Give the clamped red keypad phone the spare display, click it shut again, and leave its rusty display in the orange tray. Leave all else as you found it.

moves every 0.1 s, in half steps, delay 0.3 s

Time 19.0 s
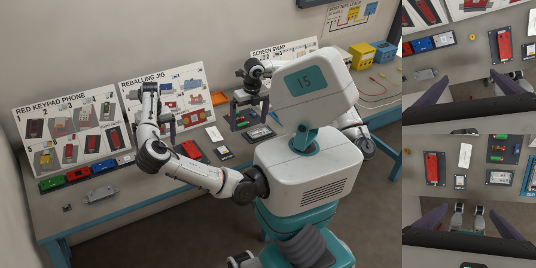C540 R549742546500600500592500538128e622686558 L457751523500600500592500538128e465691449

hold
B500500503
B502500512
B504500525
L498500499 B506500538
R498500499 B507500548
L499500497 B508501557
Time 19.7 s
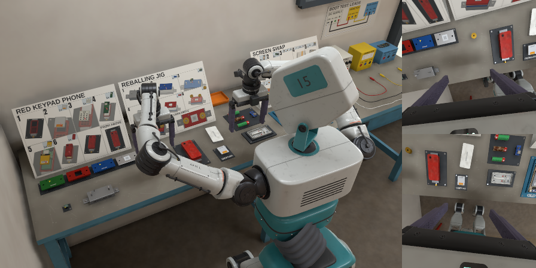C540 R547742545500600500592500540128e620686559 L455751520500600500591500540128e465691447

R498500499 B509501565
B510501571
B511500574
L501500498 B511500576
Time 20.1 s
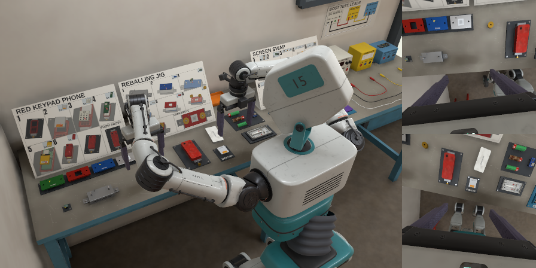C540 R530742539500600500583500556128e600686566 L445751497500600500583500556128e469691426

B511501576
B511501573
B510501568
L499500502 B509501562
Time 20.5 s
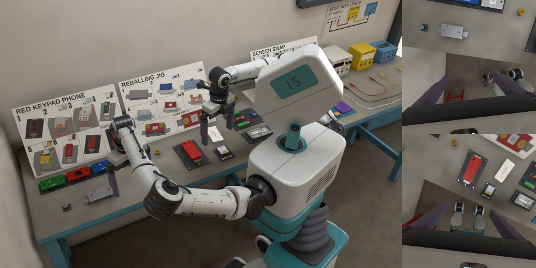C540 R515742529500600500570500572128e580686569 L440751471500600500570500572128e476691409

B508500554
B506500543
B504500532
R502500501 L501498503 B503500520
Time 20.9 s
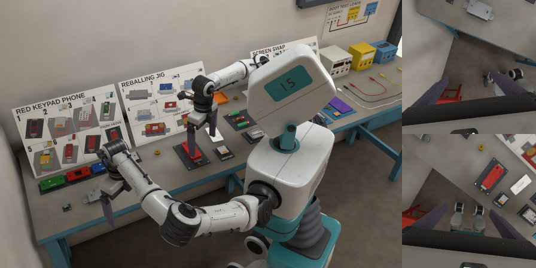C540 R501742515500600500554500584128e556686568 L439751444500600500554500584128e488691389

B501500508
R501500503 L500500504
hold
hold
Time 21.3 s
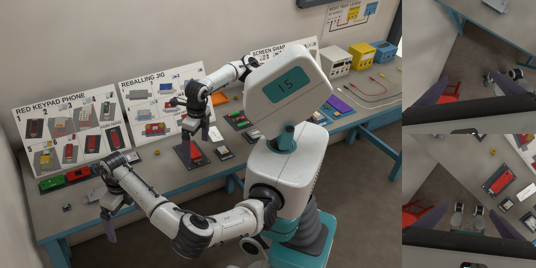C540 R497742509500600500547500589128e545686565 L441751432500600500546500589128e495691381

hold
R498502512500504500500
R498506529500510500494
R495512550500516500500
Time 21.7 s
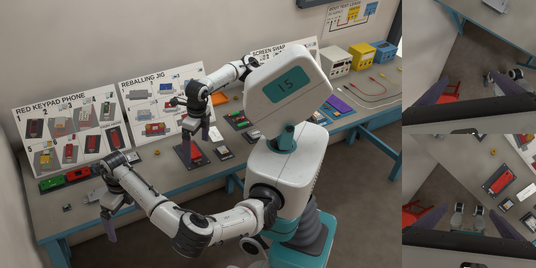C540 R497742509500600500547500588128e545686566 L441751433500600500547500588128e495691381

R489518567500522500480
R487524583500530500500
R488530594500534500486
R487540599500534500500
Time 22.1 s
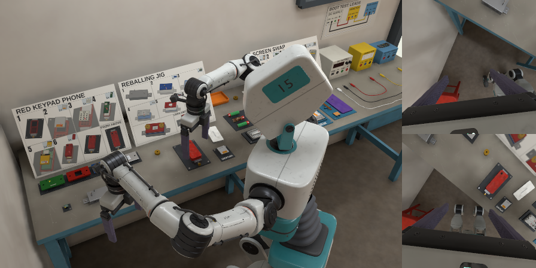C540 R496744517500600500555500584113e547687570 L441751433500600500547500588128e495691381

R488548594500534500487e527520545
R488558585501534498500
R489566576502534501495
R491574560502530501500
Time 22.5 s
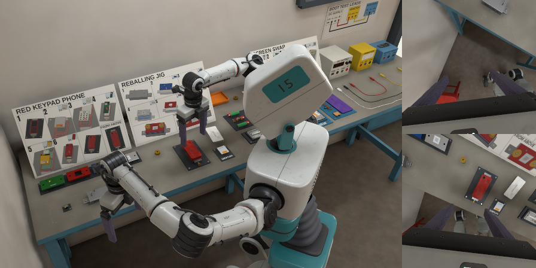C540 R493751537500600499574501568084e552692581 L441751433500600500547500589128e495691381

R494574543502522501500
R495562525500512500500
R498550512500504500500
R500532504
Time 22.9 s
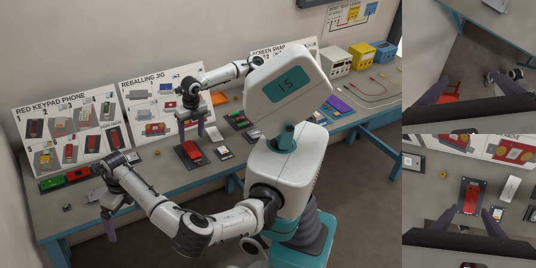C540 R491766552500600500588500548076e556698589 L441751433500600500547500589128e495691381

R502518501
R500508500
hold
R498502499
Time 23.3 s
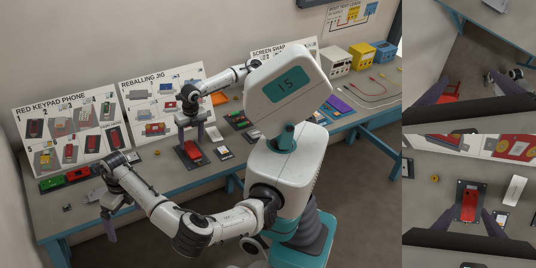C540 R491776555500600500589500545076e556704592 L441751433500600500547500589128e495691381

hold
hold
hold
R502510501500500500490
R501524503500500500488
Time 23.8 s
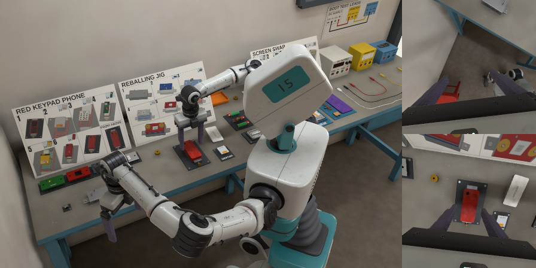C540 R491777555500600500589500545076e556704592 L441751433500600500547500589128e495691381

R501532503e497508501
R500530500
R500520500
R500510500
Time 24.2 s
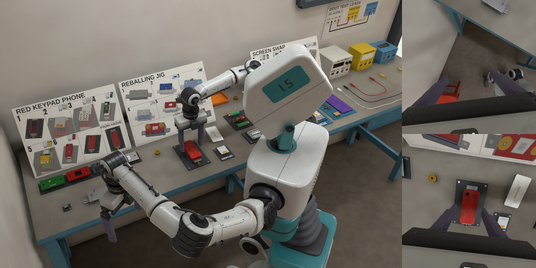C540 R491780555500600500589500545076e556705592 L441751433500600500547500589128e495691381

R500504500
hold
hold
R500500500500500500482
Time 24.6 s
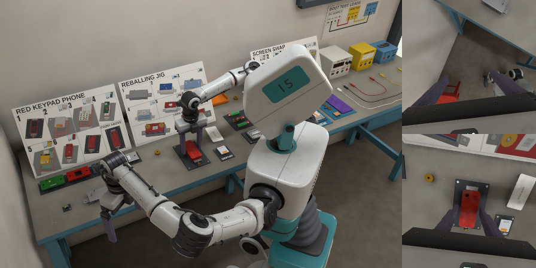C540 R491784555500600500589500545064e555707592 L441751433500600500547500589128e495691381

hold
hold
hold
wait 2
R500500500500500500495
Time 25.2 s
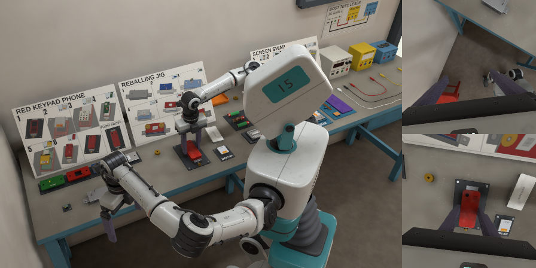C540 R491784555500600500589500545049e555707592 L441751433500600500547500589128e495691381

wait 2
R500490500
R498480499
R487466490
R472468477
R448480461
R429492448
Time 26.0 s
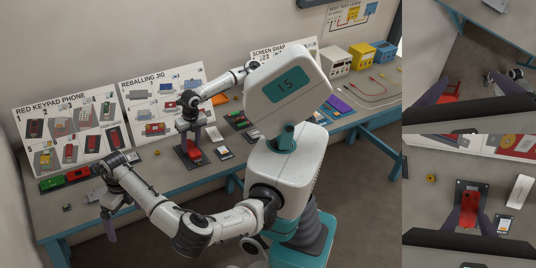C540 R490781555500600500589500545049e555706592 L441751433500600500547500589128e495691381

R419500440
R417502439
R416504441
R418508442
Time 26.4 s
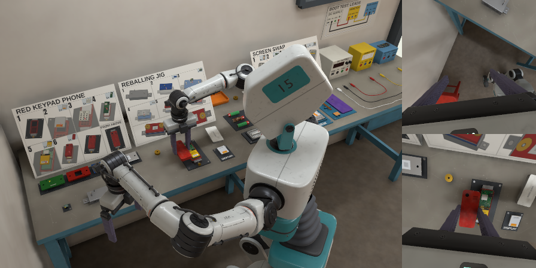C540 R478777546501600500589499545050e546705583 L441751433500600500547500589128e495691381

R433528452
R453548466
R472552484
R487544495
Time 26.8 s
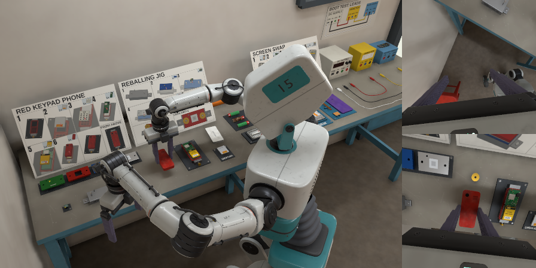C540 R459780531501600500589499546049e529713558 L441751433500600500547500589128e495691381

R497530501
R500516500
hold
R500502500
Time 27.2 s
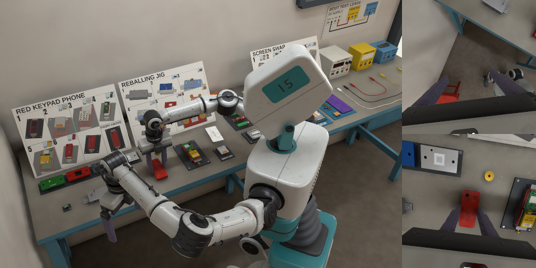C540 R456789529500600500589500545049e526718554 L441751433500600500547500588128e495691381

hold
hold
R500502500500500500515
hold
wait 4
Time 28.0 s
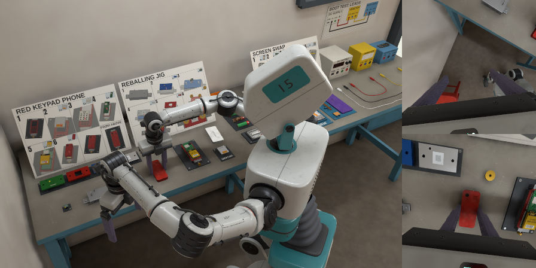C540 R456790529500600500589500546049e526719554 L441751433500600500547500589128e495691381

R500502500
R500508500
R500510500
hold
hold
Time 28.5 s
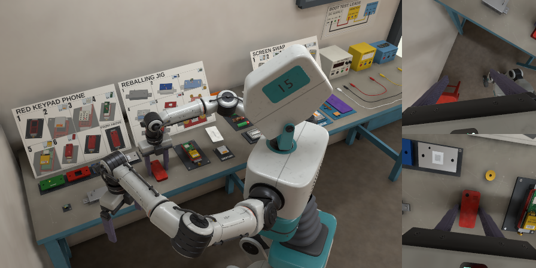C540 R456791529500600500589500546064e526719554 L441751433500600500547500589128e495691381

R500494500
R502480501
R505458503
R516444509500500500494e513460517
R540450523
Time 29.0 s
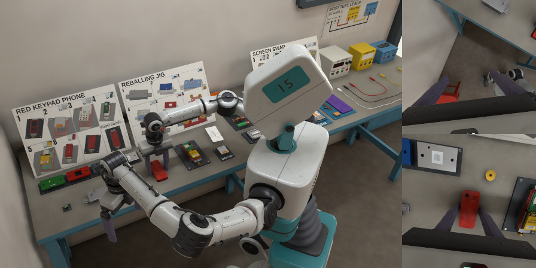C540 R456790529500600500589500546064e526719554 L441751433500600500547500589128e495691381

R564466534500500500488
R578482540
R585494541499500497494
R584500543
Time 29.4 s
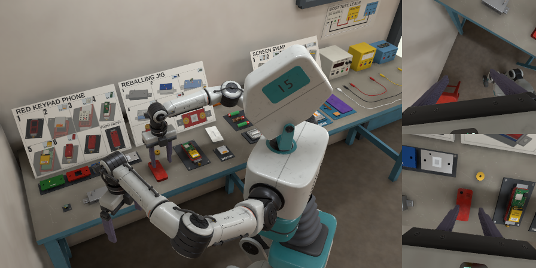C540 R462780533500600500589500546052e530711560 L441751433500600500547500589128e495691381

R582502542
R578502540
R569504537e556490551
R551512527
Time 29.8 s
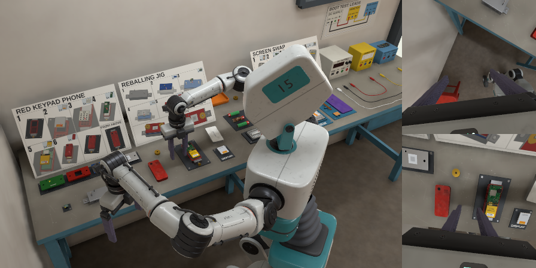C540 R479779542499600500589500545046e542706579 L441751433500600500547500589128e495691381

R532518516
R516518509
R505514503500498500500
R500510500
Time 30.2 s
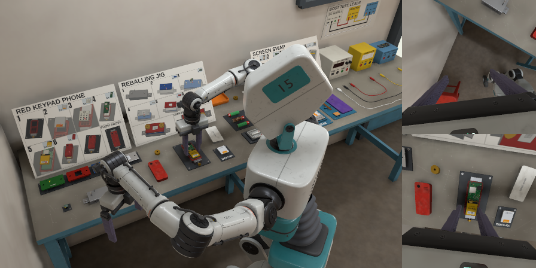C540 R493780548500600500589500545046e554704590 L441751433500600500547500589128e495691381

hold
hold
hold
R500500500500500500484
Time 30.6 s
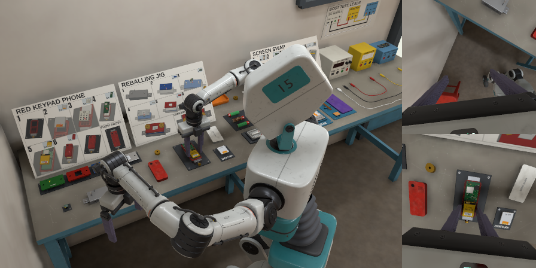C540 R494783549500600500589500546046e555705592 L441751433500600500547500589128e495691381

hold
hold
hold
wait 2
R500500500500500500496
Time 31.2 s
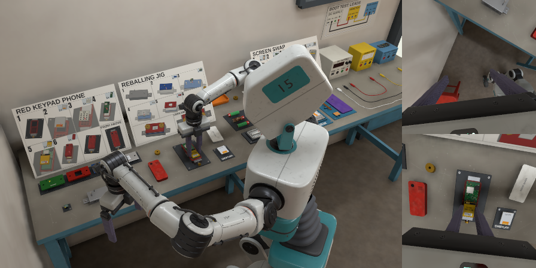C540 R494783549500600500589500546033e555705591 L441751433500600500547500589128e495691381

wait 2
R500492500
R499484497
R491478483
R480478466
R467484444
R460494429
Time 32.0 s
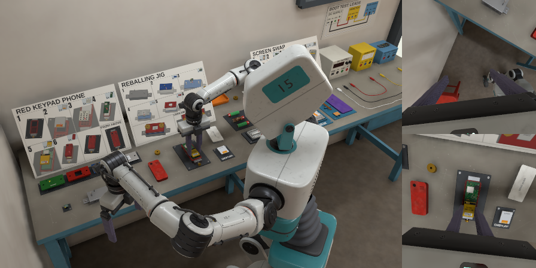C540 R494781548500600500589500546033e555705591 L441751433500600500547500589128e495691381

R457504422e445498439
R458514428e450502439
R468532443
R478548462
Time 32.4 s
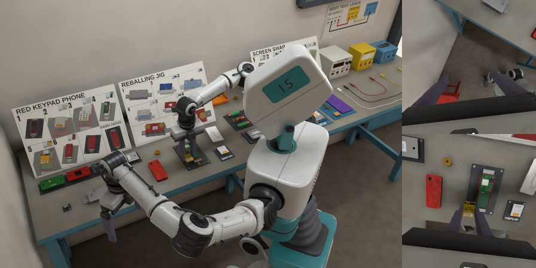C540 R485779533500600500589499546033e544703579 L441751433500600500547500589128e495691381

R488548481
R495540493
R499524497
R500512500
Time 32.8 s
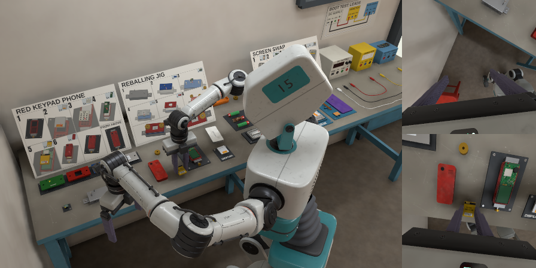C540 R480786525500600500589499546033e537706572 L441751433500600500547500589128e495691381

hold
hold
hold
R500502500500500500513
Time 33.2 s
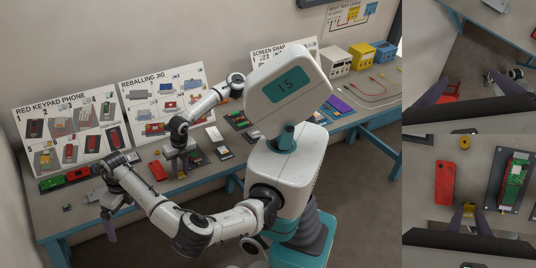C540 R480791524500600500589500546033e536709572 L441751433500600500547500589128e495691381

hold
hold
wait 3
R500494500
R500482500
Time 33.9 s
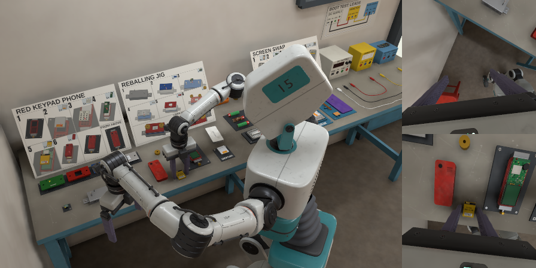C540 R480791524500600500589500546046e536709572 L441751433500600500547500589128e495691381

R501468505
R505452512
R514450529
R523462552
R531478571500500500503
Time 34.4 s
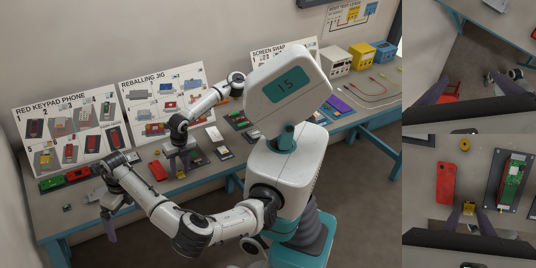C540 R480787524500600500589500546046e537708572 L441751433500600500547500589128e495691381

R536492578e550490554
R534500577
R531504571
R526512556
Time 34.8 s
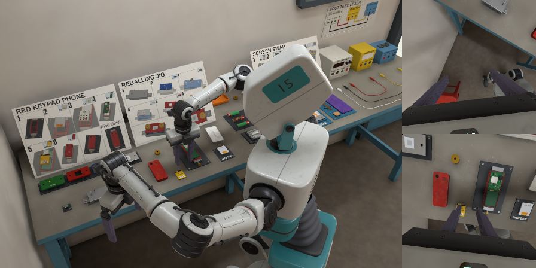C540 R484779535499600500589501546046e544704580 L441751433500600500547500589128e495691381

R518522538
R508524518
R502518508501502498500
R500510500
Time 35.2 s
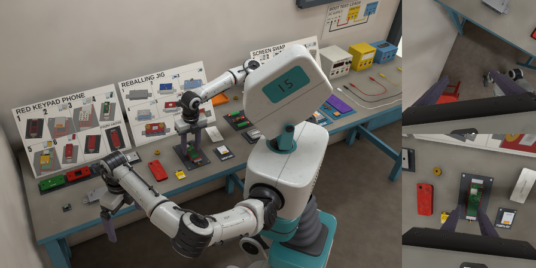C540 R491780550499600500589501546049e554704591 L441751433500600500547500589128e495691381

R500504500
R500502500
hold
hold
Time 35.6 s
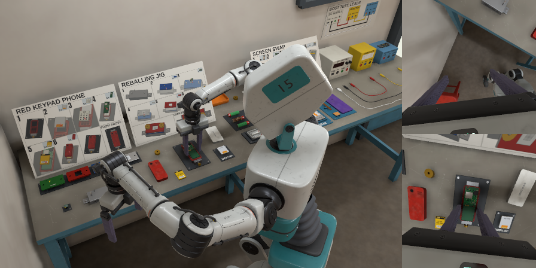C540 R492784552500600500589500546049e555706592 L441751433500600500547500589128e495691381

hold
R500500500500500500485
hold
hold
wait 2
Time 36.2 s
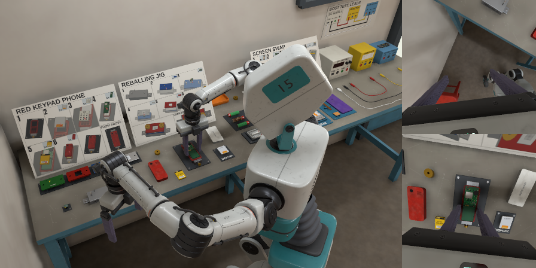C540 R492784552500600500589500546049e555706592 L441751433500600500547500589128e495691381

hold
R500498500500500500495
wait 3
R500490500
R497482498
R479476488
